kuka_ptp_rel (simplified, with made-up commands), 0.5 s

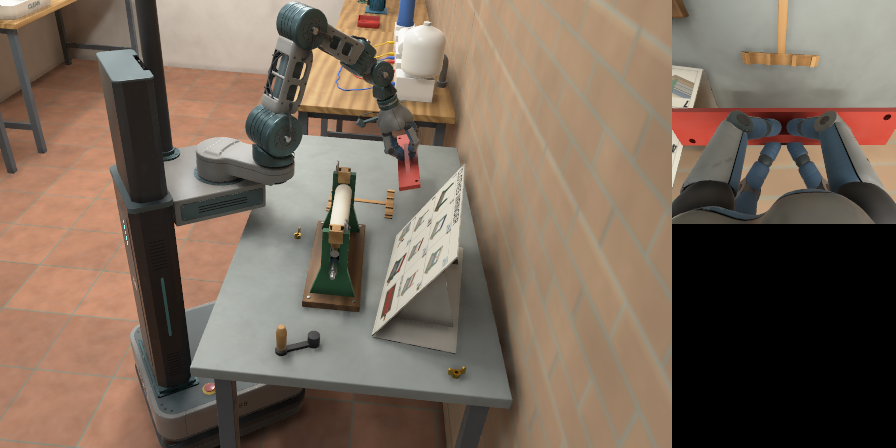R joints 52 -62 10 119 17 30 -14, 581 -149 945, 36 -20 -91, 92 24 32, 18, tips 0 -18 156, 19 0 156, 0 19 156, -19 0 156. Torso joints 569. Base. Camera -369 -1373 1693, 42 72 -55, 88 -48 5

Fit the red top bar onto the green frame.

PTP_REL {A1 4.92, A2 -18.89, A3 -27.36, A4 18.34, A5 12.76, A6 5.44, A7 2.46}
GRIP(3.5)
